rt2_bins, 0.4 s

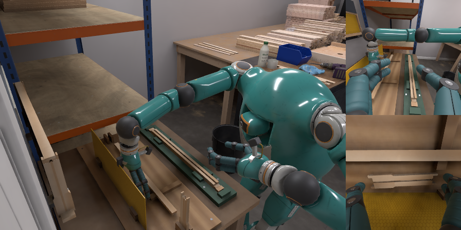R 644 -13 27, 2 0 -100, -27 96 0, 126, tips 0 -88 138, 12 86 139, -12 87 139. L 408 162 236, 25 -95 -17, -97 -25 0, 55, tips 0 37 145, 12 -35 146, -12 -35 146. Base. Camera 753 637 676, -33 -80 -50, -93 38 0

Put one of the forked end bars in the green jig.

0 128 130 118 128 127 128 0 128 128 128 128 128 128 128 128 128 128 128 128 128 128 128 143 128 128 128 128 128 128 128 128 128 128 128 128
